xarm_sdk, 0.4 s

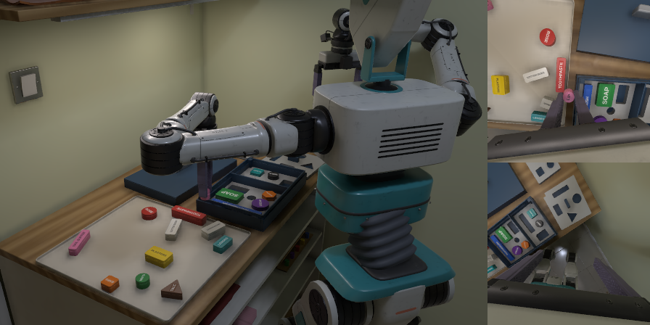R 367 -61 1094, 0 0 -100, 0 -100 0, 128. L 279 395 901, 0 0 -100, 82 -57 0, 27. Base. Camera -824 678 1523, 85 -31 -42, -33 -94 2
right.set_servo_cartesian([367.2, -60.9, 1094.1, 180.0, 0.0, 0.0])
right.set_gripper_position(850)
left.set_servo_cartesian([279.0, 394.7, 900.7, -179.9, -0.2, 55.0])
left.set_gripper_position(178)
base.move(0.0, 0.0, 0.0)

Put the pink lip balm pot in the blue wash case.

right.set_servo_cartesian([367.4, -60.8, 1094.1, 180.0, 0.0, 0.0])
left.set_servo_cartesian([309.1, 299.1, 900.6, -180.3, -0.1, 48.4])
left.set_gripper_position(139)
